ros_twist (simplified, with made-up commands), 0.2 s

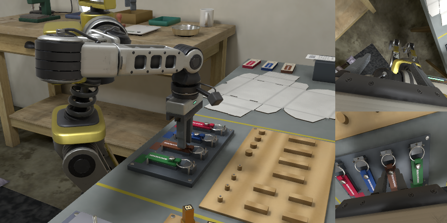R 199 -399 41, 0 0 -100, -68 -74 0, 23. L 180 214 303, 0 0 -100, 0 -100 0, 110. Base. Camera -52 -1162 457, 24 89 -39, 96 -26 0

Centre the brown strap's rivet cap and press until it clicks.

right_twist: {linear: {x: -0.003, y: 0.001, z: -0.015}, angular: {x: -0.01, y: -0.03, z: 0.00}}
right_gripper: {position: 0.023}
left_twist: {linear: {x: 0.000, y: 0.000, z: 0.000}, angular: {x: 0.00, y: 0.00, z: 0.00}}
left_gripper: {position: 0.110}
cmd_vel: {linear: {x: 0.000, y: 0.000}, angular: {z: 0.00}}
